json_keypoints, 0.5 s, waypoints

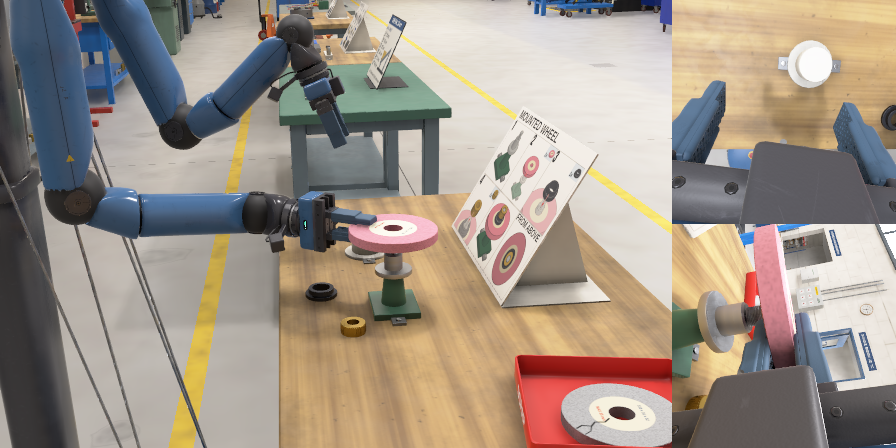R 563 -229 140, 86 -51 -1, 1 -1 100, 20. L 540 92 230, 36 -10 -93, -12 -99 6, 94. Base. Camera 444 -1521 597, 5 94 -33, 100 -6 -3
{"right": {"points": [459.8, -167.9, 141.1, 562.9, -228.9, 120.1, 563.1, -229.1, 160.3]}, "left": {"points": [496.6, 103.5, 340.9, 533.4, 35.4, 233.0, 546.8, 148.4, 226.5]}, "base": [0.0, 0.0, 0.000]}

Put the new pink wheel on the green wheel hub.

{"right": {"points": [459.7, -168.0, 102.6, 563.0, -229.0, 92.0, 563.0, -229.0, 112.4]}, "left": {"points": [496.7, 103.4, 341.1, 533.6, 35.3, 233.1, 547.0, 148.3, 226.6]}, "base": [-0.2, 0.6, 0.000]}
